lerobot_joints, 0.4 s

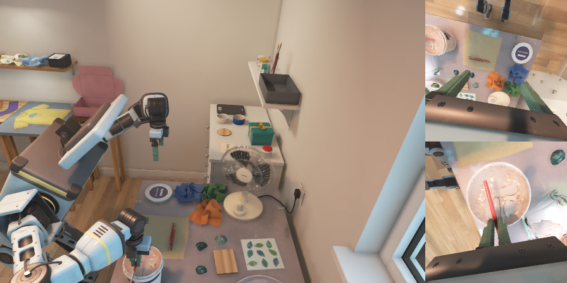R joints 142 61 -102 120 -79 90 -32, 441 -283 170, 0 0 -100, 100 0 0, 9. L joints 150 23 -75 86 -63 115 -108, 461 105 407, 0 0 -100, 0 100 0, 110. Torso joints 334. Base. Camera 683 -988 1129, 1 86 -52, 100 3 6
{"right_j1.pos": 141.9, "right_j2.pos": 60.8, "right_j3.pos": -102.3, "right_j4.pos": 120.1, "right_j5.pos": -79.1, "right_j6.pos": 89.8, "right_j7.pos": -31.6, "right_grip.pos": 8, "left_j1.pos": 149.9, "left_j2.pos": 23.2, "left_j3.pos": -75.5, "left_j4.pos": 86.2, "left_j5.pos": -63.5, "left_j6.pos": 115.3, "left_j7.pos": -107.5, "left_grip.pos": 100, "t1.pos": 334.2, "forward.pos": 0.0, "left.pos": 0.0, "turn_left.pos": 0.0}

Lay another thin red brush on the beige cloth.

{"right_j1.pos": 139.4, "right_j2.pos": 43.3, "right_j3.pos": -101.6, "right_j4.pos": 112.4, "right_j5.pos": -78.0, "right_j6.pos": 85.7, "right_j7.pos": -22.5, "right_grip.pos": 6, "left_j1.pos": 149.9, "left_j2.pos": 23.2, "left_j3.pos": -75.4, "left_j4.pos": 86.2, "left_j5.pos": -63.5, "left_j6.pos": 115.2, "left_j7.pos": -107.6, "left_grip.pos": 100, "t1.pos": 333.9, "forward.pos": 0.0, "left.pos": -0.1, "turn_left.pos": 0.0}
